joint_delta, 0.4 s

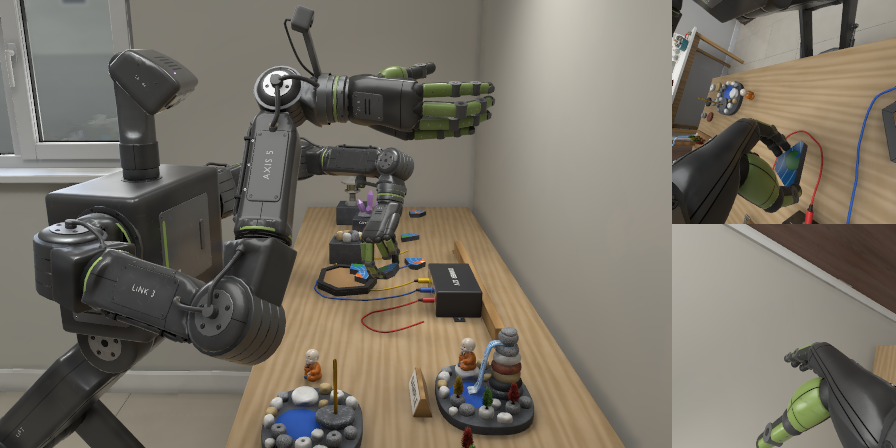R joints 84 20 -32 110 20 -90 142, 558 -93 535, 72 67 15, 69 -69 -23, 96, tips 15 -12 123, 21 106 124, 4 106 125, -13 107 122, -28 104 102. L joints 109 80 -104 107 119 -84 -95, 380 355 114, 27 12 -95, 43 87 23, 46, tips 15 -17 124, 24 -78 126, 6 -77 125, -10 -42 57, -22 -42 52. Torso joints 330. Base. Camera 644 -927 579, -27 92 -27, 96 28 -1

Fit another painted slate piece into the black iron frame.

R499500500500500501500500 L568709478616440593749485t500493499i499503499m499504499r500501500l500500500 B500500500
